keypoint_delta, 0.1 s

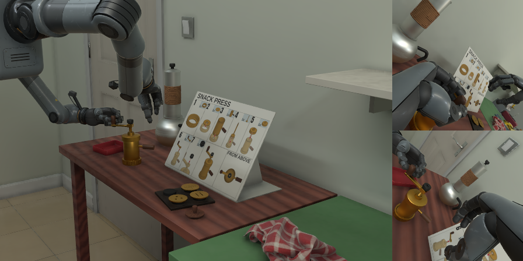R -150 402 1660, 15 97 17, 12 -19 97, 44, tips 16 17 123, 26 77 125, 6 77 124, -13 40 66. L -305 454 1811, 47 4 -88, -88 0 -47, 13, tips 17 -34 123, 25 -64 125, 6 -64 124, -14 -43 56. Base. Camera 616, 0 27 96, 100 0 0

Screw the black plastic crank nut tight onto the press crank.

R500500500499501496500499504t500500500i500501499m500500500r500500500 L499500500497500499505500503t500502500i500498500m500498500r500500500 B500500500
